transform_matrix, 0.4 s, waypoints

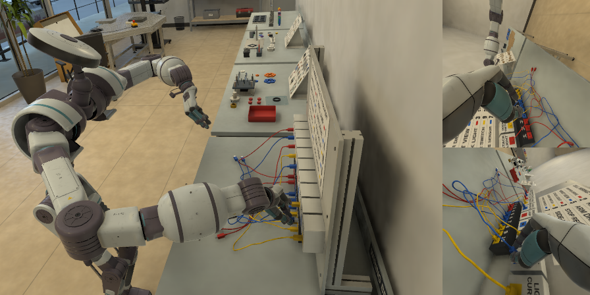R 884 -284 1039, 55 7 -83, 4 99 11, 1, tips 21 43 153, 25 73 155, 9 56 79. L 536 197 1139, 64 -5 -77, 0 100 -6, 9, tips 22 -37 153, 23 -78 155, 8 -55 93. Base. Camera 837 -1181 1830, -15 85 -50, 99 14 -6
right matrix: -0.836 0.041 0.548 0.884 0.092 0.994 0.066 -0.284 -0.542 0.105 -0.834 1.039; gripper: 0.001; thumb: 0.021 0.043 0.153; index: 0.025 0.073 0.155; middle: 0.009 0.056 0.079
left matrix: -0.771 -0.003 0.637 0.536 -0.042 0.998 -0.046 0.197 -0.636 -0.062 -0.770 1.139; gripper: 0.009; thumb: 0.022 -0.037 0.153; index: 0.023 -0.078 0.155; middle: 0.008 -0.055 0.093
base: 0.000 0.000 0.000

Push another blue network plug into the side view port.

right matrix: -0.846 0.043 0.532 0.891 0.091 0.994 0.065 -0.284 -0.526 0.103 -0.844 1.039; gripper: 0.000; thumb: 0.023 0.053 0.150; index: 0.026 0.063 0.152
left matrix: -0.771 -0.003 0.637 0.536 -0.042 0.998 -0.046 0.197 -0.635 -0.062 -0.770 1.138; gripper: 0.010; thumb: 0.022 -0.037 0.154; index: 0.023 -0.079 0.155; middle: 0.008 -0.055 0.094
